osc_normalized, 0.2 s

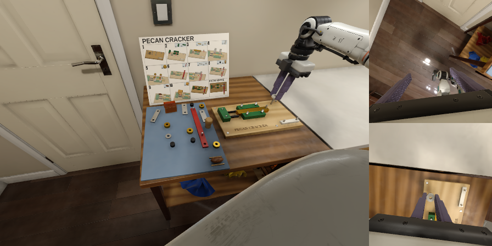R 397 -669 73, 0 0 -100, -93 36 0, 27. L 347 350 190, 0 0 -100, 33 -94 0, 128. Base. Head -29 46. Camera 140 -40 438, 61 -34 -72, -49 -87 0

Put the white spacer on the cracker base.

[-0.003, -0.001, -0.043, 0.000, 0.000, 0.000, 0.82, 0.000, 0.000, 0.000, 0.000, 0.000, 0.000, -1.00, 0.000, 0.000, 0.000, 0.000, 0.000]
